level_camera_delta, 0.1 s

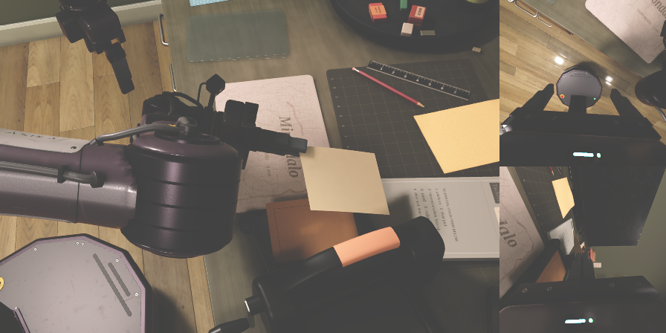R 48 618 452, 97 19 -12, 19 -98 -3, 1. L -253 564 591, 0 100 0, 59 0 -81, 110. Camera 1507, -4 83 56, 100 4 0

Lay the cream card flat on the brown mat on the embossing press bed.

R464502476500496500499 L500500500500500500500
